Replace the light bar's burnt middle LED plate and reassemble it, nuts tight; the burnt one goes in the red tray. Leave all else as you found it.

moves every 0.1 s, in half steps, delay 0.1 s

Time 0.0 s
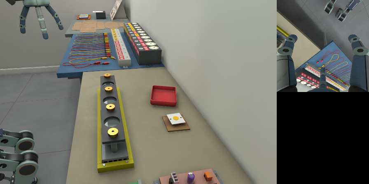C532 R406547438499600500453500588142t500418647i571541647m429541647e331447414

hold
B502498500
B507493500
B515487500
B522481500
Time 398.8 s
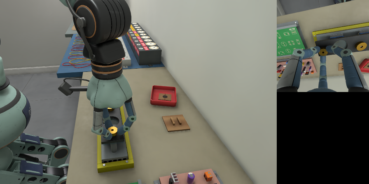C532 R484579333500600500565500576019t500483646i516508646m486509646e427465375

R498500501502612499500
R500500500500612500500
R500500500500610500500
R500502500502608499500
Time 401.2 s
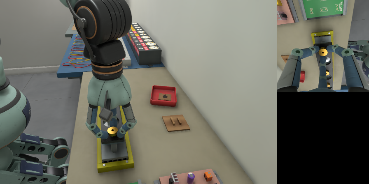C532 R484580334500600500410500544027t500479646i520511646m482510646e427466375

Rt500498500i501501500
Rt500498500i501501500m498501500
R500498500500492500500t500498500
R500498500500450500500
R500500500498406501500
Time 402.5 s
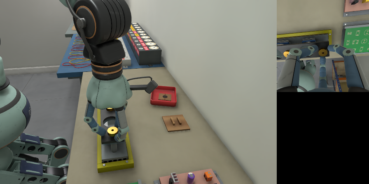C532 R484580333500600500468500405032t500476646i521512646m479512646e427466375

R500500500500380500500
R500500500500382500500
R500500500500382500500
R500498500498382501500
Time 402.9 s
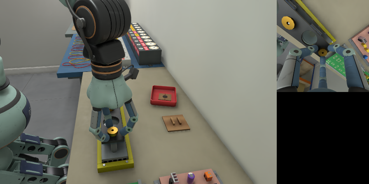C532 R484580333500600500563500422032t500476646i521512646m479512646e427466375

R500498500498382501500
R500500500498384501500
R500500500501382502500
R500500500501382502500
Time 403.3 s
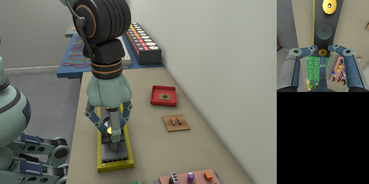C532 R484579333500600500600500500032t500476646i521512646m479512646e427466375

R500500500498382501500
R500500500498380501500
R500500500500382500500
R500500500500382500500
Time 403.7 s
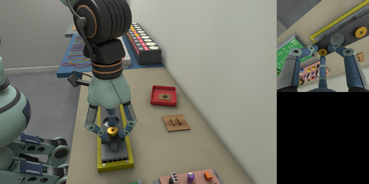C532 R484579333500600500563500578032t500476646i521512646m479512646e427466375

R500500500498382501500
R500498500498382501500t500504500i496498500m504498500
R500498500500384500500
R500500500500390500500i496498500
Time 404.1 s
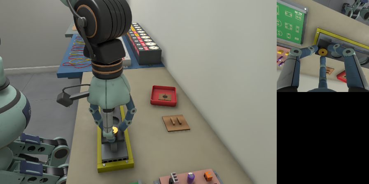C532 R484579333500600500489500599031t500477646i521512646m480512646e427466375

R500500500500432500500t500504500i496498500m504498500
R500500500500484500500i496498500m504498500
R500500500500546500500t500504500i500499500m504498500
R500500500500594500500t500502499i496497498m504498498
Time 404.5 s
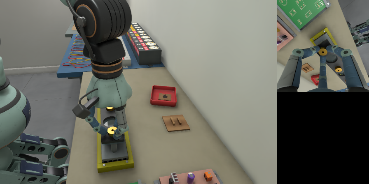C532 R484579333500600500446500584022t500481646i517510647m484510647e427465375

R500502500500616500500t500507496i488494494m510493494
R500502500500620500500t500513493i481490489m517489489
R500500500500620500500t500514493i481490489m517489489
R499500498502618499500
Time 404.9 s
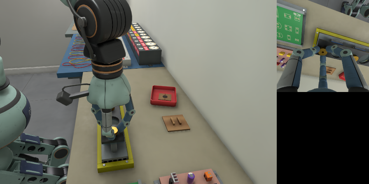C532 R484579333500600500528500596019t500482646i515509646m486509646e427466375

R499500498502618499500
R500498500500620500500
R500498500500620500500m516489490
R500500500500620500500
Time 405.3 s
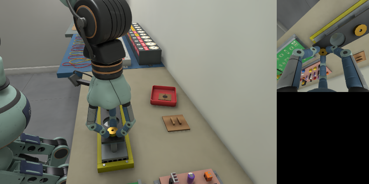C532 R484579333500600500592500539018t500483646i515509646m486509646e427466375

R498500501502620499500
R498498501501618497500
R500498500500618500500
R500500500500618500500
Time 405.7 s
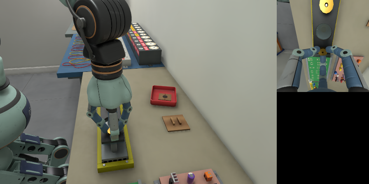C532 R484579333500600500588500453018t500483646i514509646m485509646e427466375

R500500500502620499500
R500498500501620497500
R501498502500618500500i484489490m516489490
R501500502500616500500
